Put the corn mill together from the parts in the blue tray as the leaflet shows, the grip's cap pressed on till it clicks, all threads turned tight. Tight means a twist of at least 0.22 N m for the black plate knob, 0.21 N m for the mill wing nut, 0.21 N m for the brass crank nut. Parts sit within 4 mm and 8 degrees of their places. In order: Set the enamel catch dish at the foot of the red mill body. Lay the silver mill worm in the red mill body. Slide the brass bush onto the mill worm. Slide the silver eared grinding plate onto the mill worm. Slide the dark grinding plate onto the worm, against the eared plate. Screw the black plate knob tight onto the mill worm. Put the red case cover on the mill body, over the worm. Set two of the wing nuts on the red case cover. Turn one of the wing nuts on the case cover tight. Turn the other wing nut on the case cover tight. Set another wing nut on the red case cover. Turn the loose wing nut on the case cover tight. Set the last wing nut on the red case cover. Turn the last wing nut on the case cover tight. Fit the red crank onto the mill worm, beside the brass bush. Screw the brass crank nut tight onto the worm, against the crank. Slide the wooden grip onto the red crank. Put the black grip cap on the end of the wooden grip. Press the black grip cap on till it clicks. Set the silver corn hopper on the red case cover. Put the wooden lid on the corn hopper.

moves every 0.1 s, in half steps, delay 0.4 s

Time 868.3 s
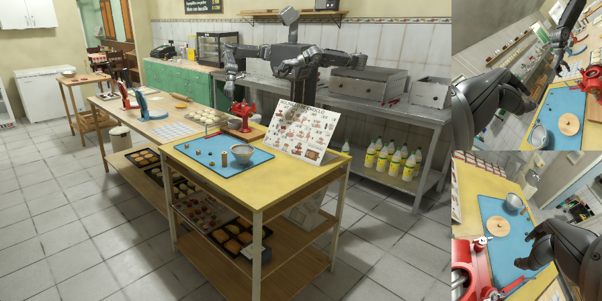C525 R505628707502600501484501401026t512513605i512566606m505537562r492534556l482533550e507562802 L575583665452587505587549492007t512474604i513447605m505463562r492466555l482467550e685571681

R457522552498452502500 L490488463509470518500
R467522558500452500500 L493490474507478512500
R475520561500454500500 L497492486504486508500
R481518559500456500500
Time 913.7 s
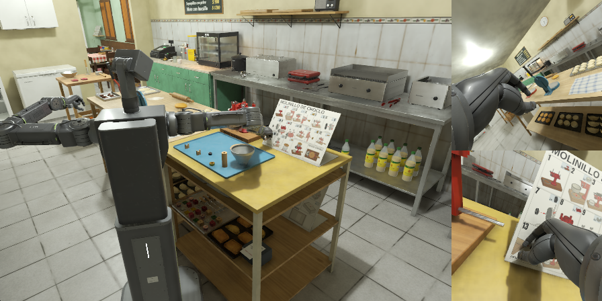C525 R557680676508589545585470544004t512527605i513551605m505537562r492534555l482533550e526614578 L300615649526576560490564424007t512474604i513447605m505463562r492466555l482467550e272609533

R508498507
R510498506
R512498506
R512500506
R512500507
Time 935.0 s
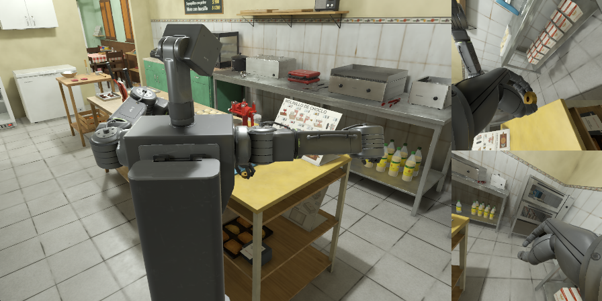C525 R649653536516589543592470527004t512527605i513552605m505537562r492534555l482533550e597590447 L515647504520593532416499555023t513479605i519445605m505444605r492464547l482465543e419575516

Lt501488497i500505499m500505498 B501495502
B501491503
B501488504
B502486505
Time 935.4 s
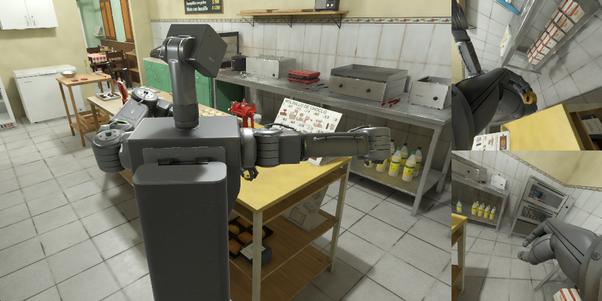C525 R651653535516589543591470528004t512527605i513552605m505537562r492534555l482533550e600590444 L516647502520593532416500554022t513479604i520445605m505444605r492464547l482465543e422575511

B502483507
B502480508
Lt502486497i498507498m500507498 B503477509
Lt502484496i498508498m499508498 B504474510
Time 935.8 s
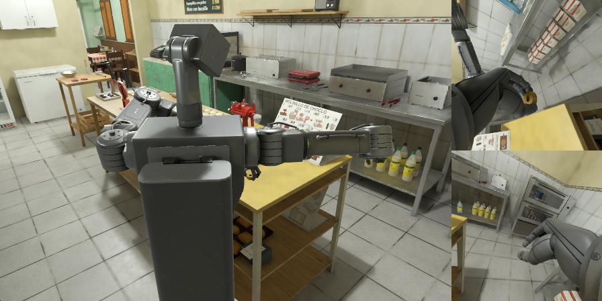C525 R655653537515589543591470529004t512527605i513552605m505537562r492534555l482533550e605590446 L521647502519593532415499553023t513479604i520444606m506443605r492464547l482465543e426575511

Lm499508497 B503471511
B503469511
B504466512
Lt501486496i499507498m500506498 B505463514
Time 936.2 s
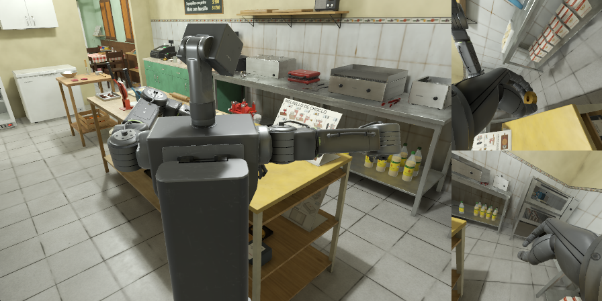C525 R661653543514589544590470531004t512527605i513552605m505537562r492534555l482533550e614590451 L528647505519593533414500551022t513479605i520444606m506443605r492464547l482465543e433575511

Lt501488497i500506498m500505498 B505461515
B505459516
B506457516
Lm500506498 B506455517
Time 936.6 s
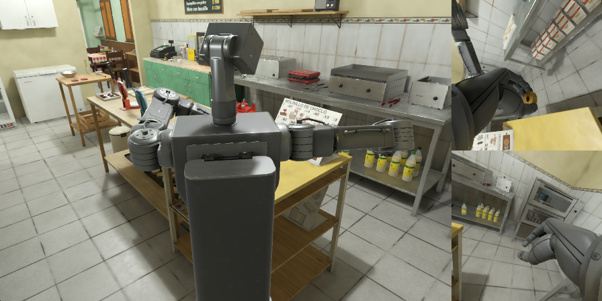C525 R670653551513589544589470534004t512527605i513552605m505537562r492534555l482533550e623590455 L538647508518593533412500548022t513479605i519444606m505444605r492464547l482465543e441575511

Lt501486496i499507498m500507498 B506453518
Lt501484496i498508498 B506451519
Lt501484495m500508497 B506449519
B507447520
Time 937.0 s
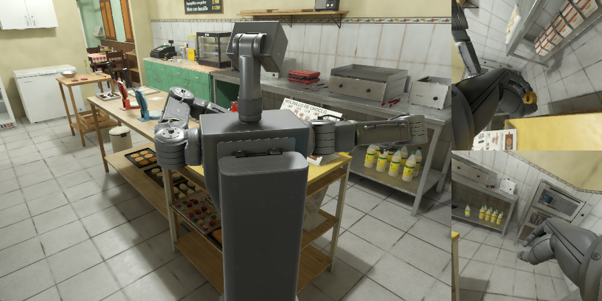C525 R683653565510589545587470539004t512527605i513552605m505537562r492534555l482533550e644590468 L554647515516593534410500543022t513479605i520444605m505443605r492464547l482465543e459575512

Li499508498 B507446521
Lt500489497i500506498m500506498 B507445521
B507443521
B508442522
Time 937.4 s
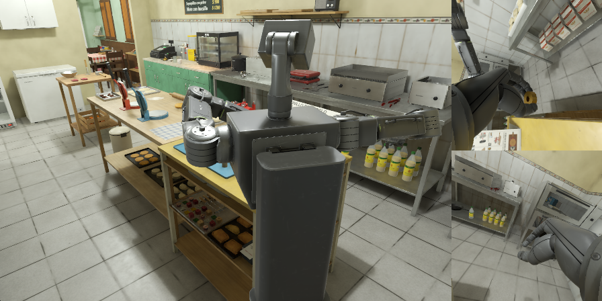C525 R694653578508589545585470544004t512527605i513552605m505537562r492534555l482533550e658590477 L568647521514593535408500538022t513478604i519444605m505444605r492464547l482465543e471575514

Lt501487497i499506499 B508441523
Lt501485497 B508441523
Lt502484496i498507499m500507498 B508440523
Lt502483495i498508498m500508497 B508439523
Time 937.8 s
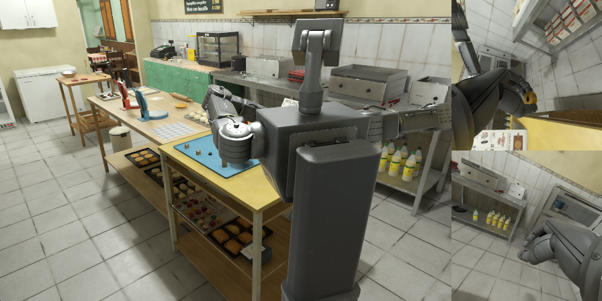C525 R708653595505589546582470549004t512527605i513552605m505537562r492534555l482533550e678590493 L585647531512593536405500532022t513479604i520445605m505444605r492464547l482465543e489575517

B508439523
B508439523
Lt501484496 B508438523
Lt501489497i500506498m500506498 B508438524
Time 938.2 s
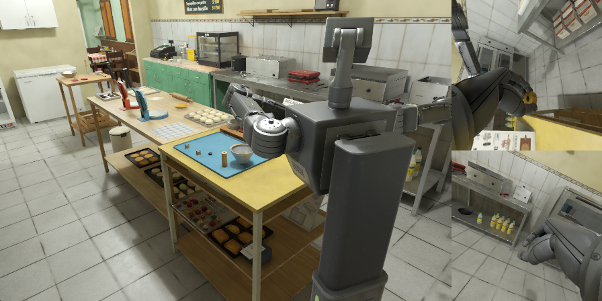C525 R722653618501589546578470555004t512527605i513552605m505537562r492534555l482533550e703590516 L605647544509593537403500524022t513478605i520444606m506443605r492464547l482465543e513575523

B508439524
Lt501487497i499507498 B508439523
Lt501485496m499507497 B508439523
Lt502483495i499508498m499508497 B508440523
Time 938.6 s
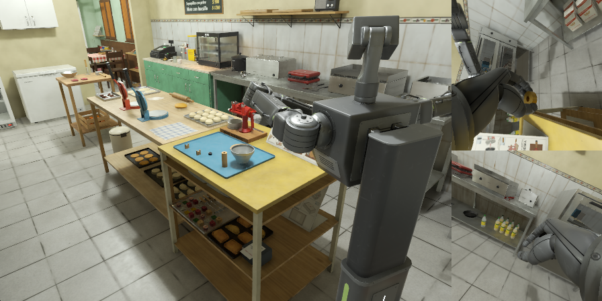C525 R733653636499589546574470560004t512527605i513552605m505537562r492534555l482533550e718590530 L621647555507593537402500518022t513479605i519444606m506443605r492464547l482465543e527575528

B508441522
Lt501486496i499507498m500507498 B508442522
Lt501488497i499505498m500506498 B508443522
Li499506498 B507445521
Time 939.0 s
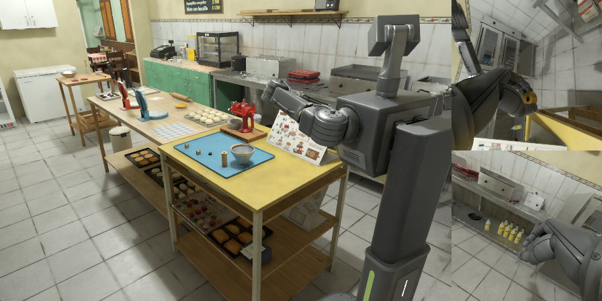C525 R743653658495589546570470565004t512527605i513552605m505537562r492534555l482533550e736590552 L638647569504593537401500511022t513479604i520445605m505444605r492464547l482465543e546575535

Lt501486496i499507498 B507446520
Lt501484496m500508497 B507447520
Li498508498 B507448520
B506450519
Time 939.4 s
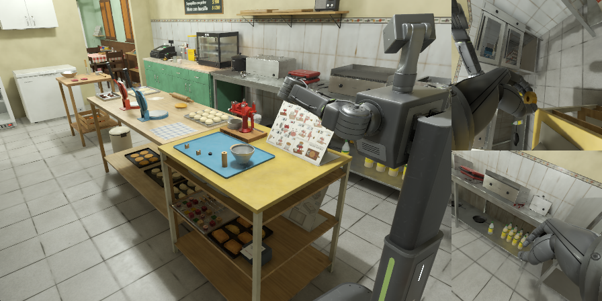C525 R752653680492589545565470570004t512527605i513552605m505537562r492534555l482533550e752590573 L652647584501593538400500505022t513479604i520444605m505443605r492464547l482465543e563575544

B506452518
Lt502484495 B506454517
Lt502486497i499507499m499507498 B506457517
Lt501488497i500505499m499506498 B505459516
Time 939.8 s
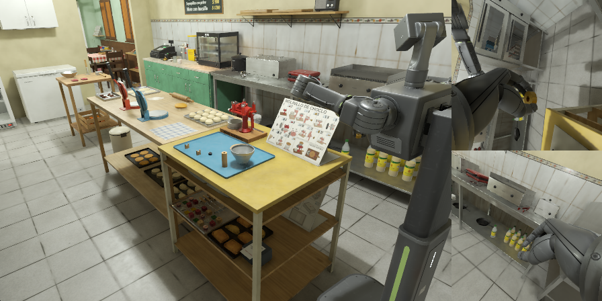C525 R758653700489589545561470574004t512527605i513552605m505537562r492534555l482533550e765590593 L665647598499593538400500498022t513479604i520445605m506443605r492464547l482465543e579575552

B505461515
Li499506498 B504463514
Lt501487496i499507498 B504465513
Lt501488497i499506498 B504468512
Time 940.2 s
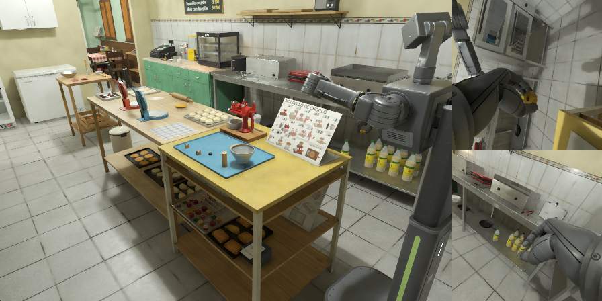C525 R763653717487589544557470577004t512527605i513552605m505537562r492534555l482533550e775590612 L675647611497593537400499493022t513479605i520444606m505443605r492464547l482465543e591575561

B504471511
B503473510
Li499506499 B503476509
Lt501487497 B503479508
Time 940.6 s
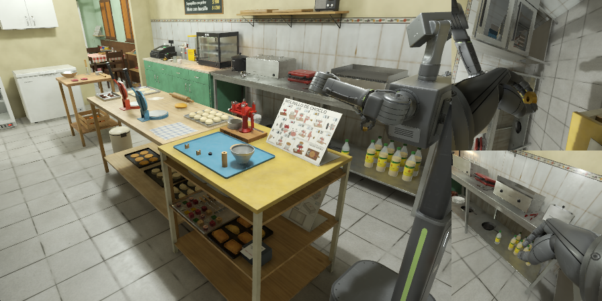C525 R766653731485589543553470579004t512527605i513552605m505537562r492534555l482533550e783590627 L682647621495593537401500489022t513479604i520444606m505443605r492464547l482465543e602575568

Lt501485496i499507498m500507497 B502482507
Lt501484496i499508498m500508497 B501485506
B501488505
B501490504
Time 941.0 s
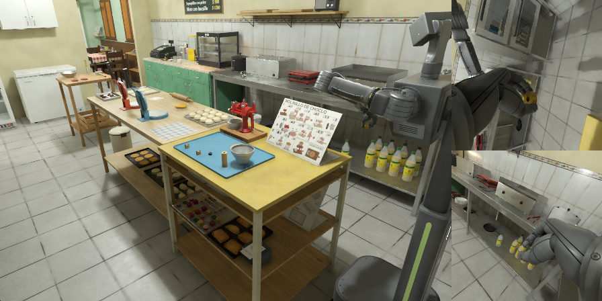C525 R768653741484589543551470581004t512527605i513552605m505537562r492534555l482533550e788590638 L687647629494593537401500486022t513479604i520444606m505443605r492464547l482465543e609575573

B501493503
hold
B500498501
B500496504
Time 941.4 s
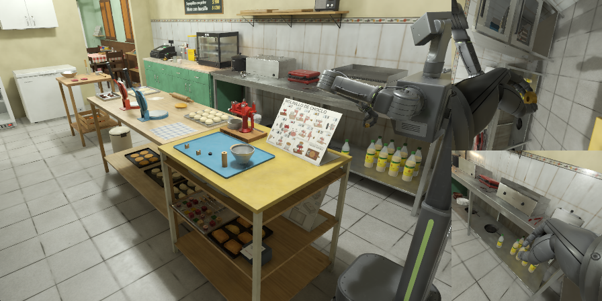C525 R768653747483589543550470582004t512527605i513552605m505537562r492534555l482533550e791590645 L690647633494593537401500484022t513479605i520445606m505444605r492464547l482465543e613575577

L500498496 B501492509
B502487514
B502482518
B502478523
